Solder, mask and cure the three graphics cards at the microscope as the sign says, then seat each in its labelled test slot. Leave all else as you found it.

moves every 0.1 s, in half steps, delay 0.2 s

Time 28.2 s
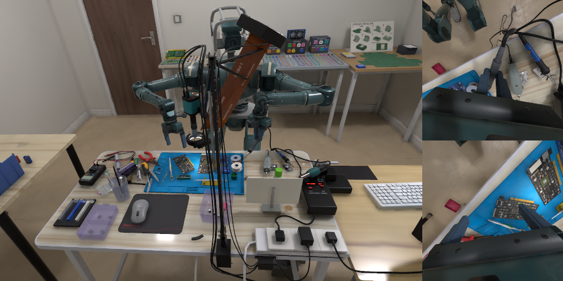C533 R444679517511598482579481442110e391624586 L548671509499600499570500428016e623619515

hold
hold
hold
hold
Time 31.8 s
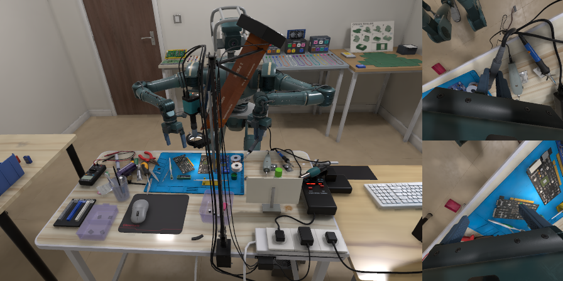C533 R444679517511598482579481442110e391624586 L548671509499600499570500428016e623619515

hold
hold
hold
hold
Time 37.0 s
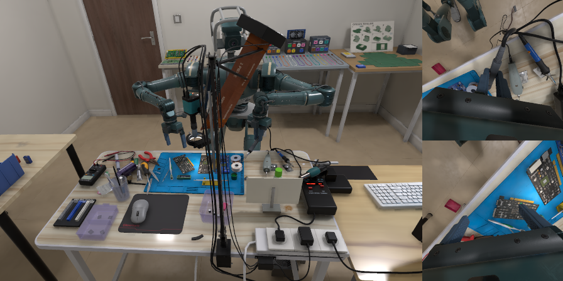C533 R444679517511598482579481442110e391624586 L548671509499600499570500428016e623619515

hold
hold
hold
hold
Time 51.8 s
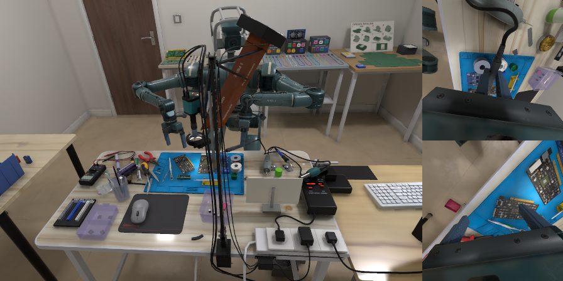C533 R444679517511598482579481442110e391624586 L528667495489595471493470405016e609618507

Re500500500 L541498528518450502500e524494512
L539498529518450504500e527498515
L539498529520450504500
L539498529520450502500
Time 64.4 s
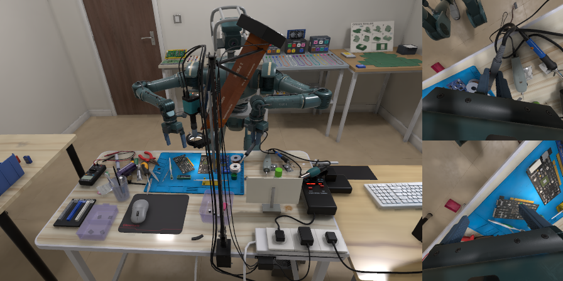C533 R444679517511598482579481442110e391624586 L543673506499600499569500428016e619621512

hold
L503498503
L506494506
L510482509
L507472511499502497500
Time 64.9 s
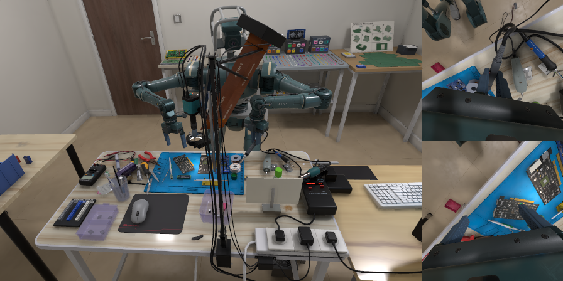C533 R444679517511598482579481442110e391624586 L544673506499600499569500428016e620621513

L496470505492508491500
L480474496485516487500
L461482485479522479500
L450494480476526476500e405474455
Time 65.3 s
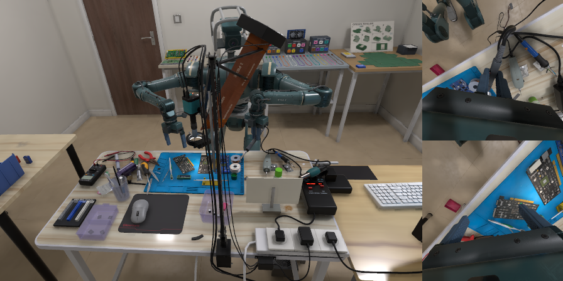C533 R444679517511598482579481442110e391624586 L543667507504600492564492424016e616618510

L448506479478526478500e410468465
L455514484482520484500e421472477
L464522487488512490500e446490485
L474528490
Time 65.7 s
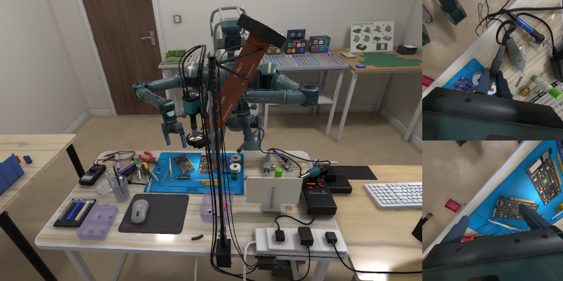C533 R444679517511598482579481442110e391625586 L532667503518595475547469417016e596612502

L485526493
L490516497
L494508498
hold
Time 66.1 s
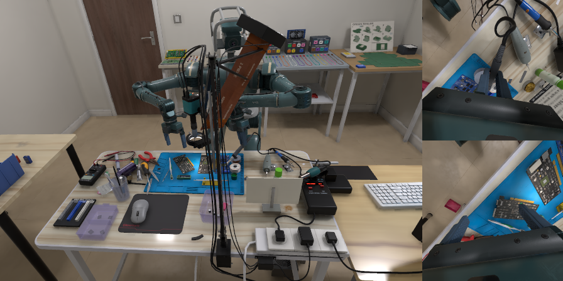C533 R444679517511598482579481442110e391625586 L528672502519594473545467417016e591613501

hold
hold
L502504501
L502508501
L502512501498500499500
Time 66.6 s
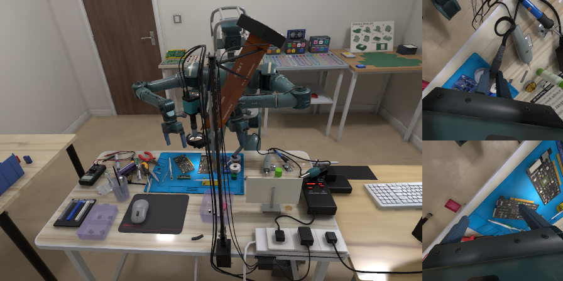C533 R444679517511598482579481442110e391625586 L528673501519594473545467417016e591614501

L502514501
L500512500
L500508500
hold
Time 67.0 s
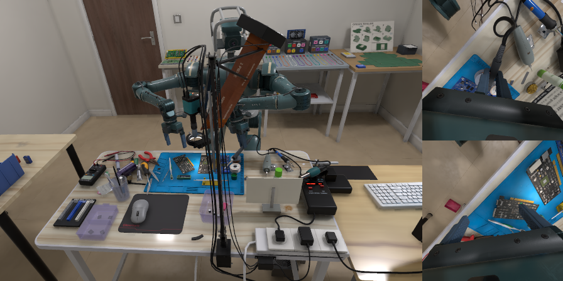C533 R444679517511598482579481442110e391625586 L528676501519594472545466417016e591615501

hold
hold
hold
hold
hold
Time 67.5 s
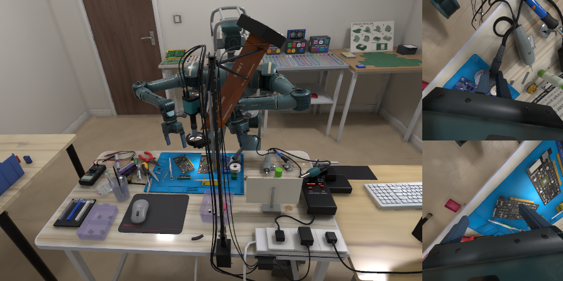C533 R444679517511598482579481442110e391625586 L528676502518594471545466417016e591615501

hold
hold
hold
hold
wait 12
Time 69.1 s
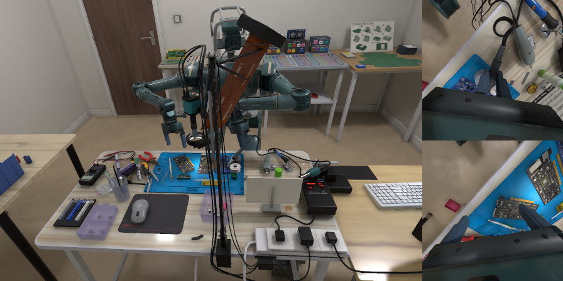C533 R444679517511598482579481442110e391625586 L528676502518594471545466417016e591615501

hold
L500496500
L499490497
L499480497502500501500
L503470499
L514464502499498502500
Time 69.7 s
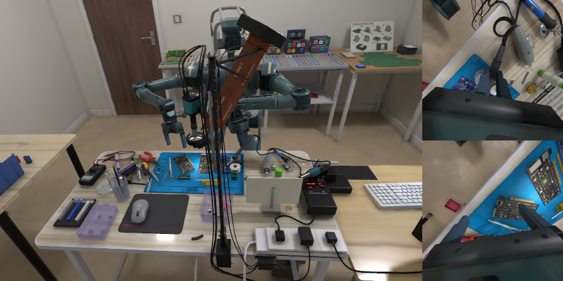C533 R443679517511598482579481442110e391625586 L528674501519594473545467417016e591614501

L523466507500494506500
L530478510500480515500
L536492507497466524500
L536508505494454532500
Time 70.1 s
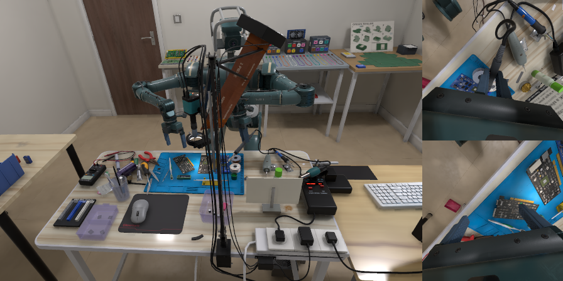C533 R444679517511598482579481442110e391625586 L533667503515595474553470421016e598612503

L535518503495446536500e580518534
L534522500494444538500
L530526497492444537500
L518542491485444533500
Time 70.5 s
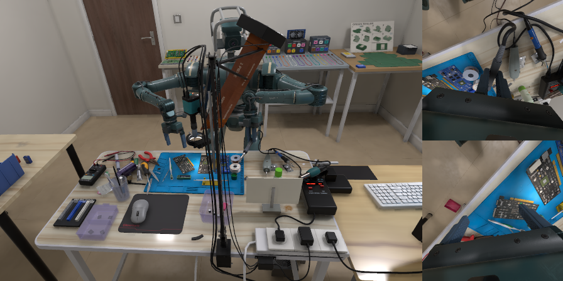C533 R444679517511598482579481442110e391625586 L541670503500596473585486449016e616616510

L505556485478446524500
L494566479474454515500
L488566477474462509500
L492552481482476505500
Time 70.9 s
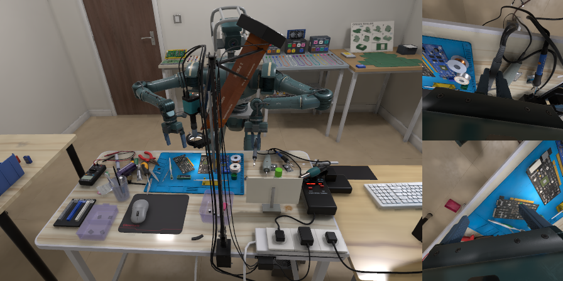C533 R443679517511598482579481442110e391625586 L542681500495591458599500487016e619625513

L499536485489488501500e485518493
L503522490
L502512494
hold
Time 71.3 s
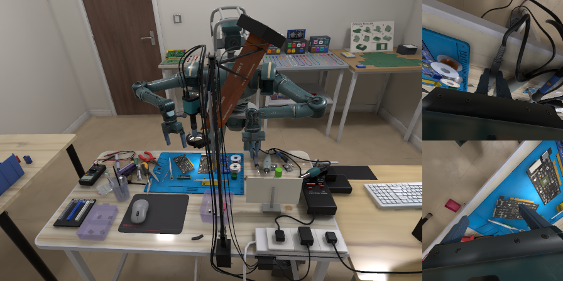C533 R443679517511598482579481442110e391624586 L541690497499587450600501500016e615631511

L503502497
hold
hold
L501502498498502499513
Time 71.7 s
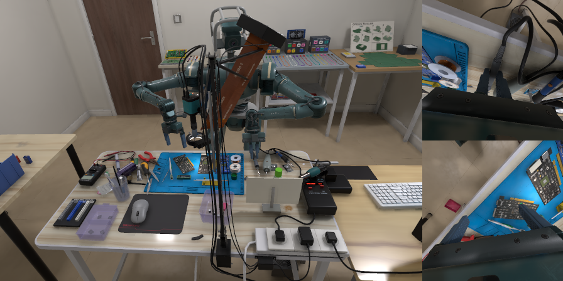C533 R444679517511598482579481442110e391624586 L542691497499587450600501500016e615631511

hold
L500502500500500500500
hold
L500498500
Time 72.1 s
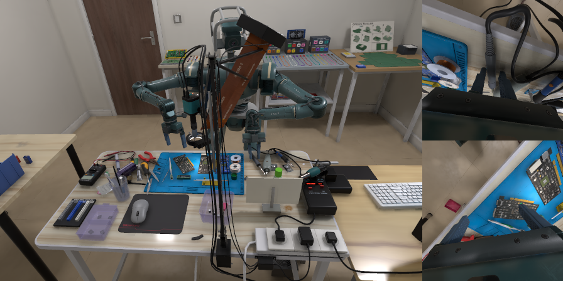C533 R444679517511598482579481442110e391624586 L542691497499586450600501500029e615631512

L501490498
L499478496500502500500
L497462489500508500500
L492452481503516499500
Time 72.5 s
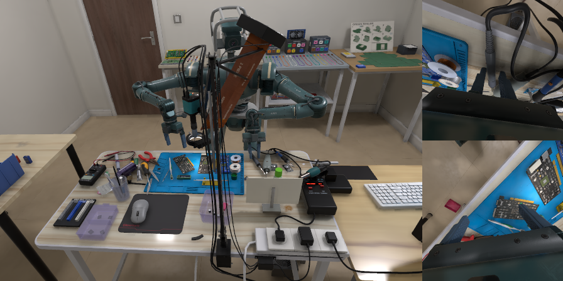C533 R444679517511598482579481442110e391624586 L542689496499586450600501499029e616630512

L485456468505532497500
L479462455507548498500
L473468447508562496500
L471472445508568496500e515468507
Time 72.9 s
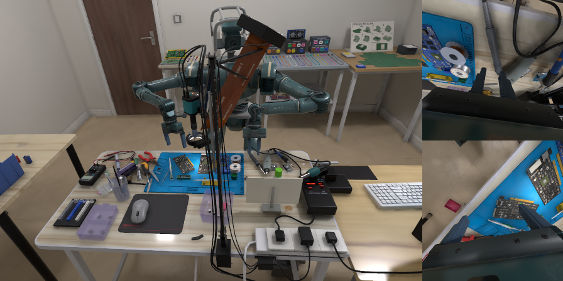C533 R444679517511598482579481442110e391624586 L539679489489588454597500476029e620624513

Re501496498 L470474444509570497500
L467474445508572494493
L456478446507572492500
L444488446507570490500
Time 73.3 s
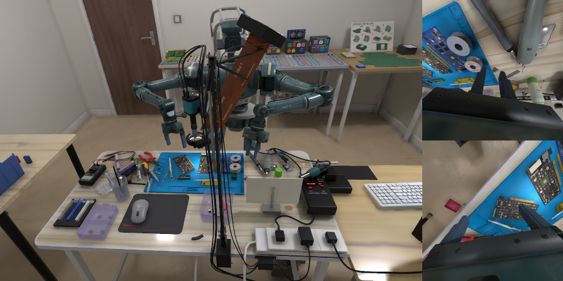C533 R444679517511598482579481442110e391624586 L532673477472591470571499430025e620617513

L425494445506570487500
L414502447503568484500
L409506448501564484500
L412508453502558486500
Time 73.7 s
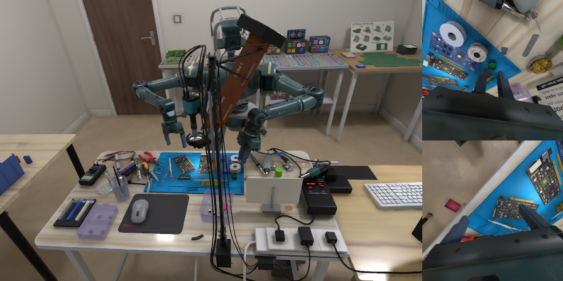C533 R444679517511598482579481442110e391624586 L516671465471595491526499403022e600617503

L423518465502544488500
L438526478501530492500
L459524489499516496500
L478520495
